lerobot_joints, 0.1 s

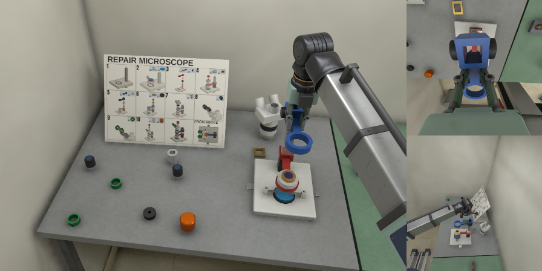R joints 67 104 129 131 0 -104 18, 326 -641 245, 0 0 -100, -100 -10 0, 21. Torso joints 587. Base. Camera 486 142 891, 9 -73 -67, -99 -12 1
{"j1.pos": 66.7, "j2.pos": 104.1, "j3.pos": 129.4, "j4.pos": 130.7, "j5.pos": 0.1, "j6.pos": -104.2, "j7.pos": 17.7, "grip.pos": 22, "t1.pos": 587.1, "forward.pos": 0.0, "left.pos": 0.0, "turn_left.pos": 0.0}

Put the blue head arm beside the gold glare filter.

{"j1.pos": 66.9, "j2.pos": 102.6, "j3.pos": 126.4, "j4.pos": 127.7, "j5.pos": 0.1, "j6.pos": -102.7, "j7.pos": 23.0, "grip.pos": 0, "t1.pos": 587.2, "forward.pos": 0.0, "left.pos": 0.0, "turn_left.pos": 0.0}
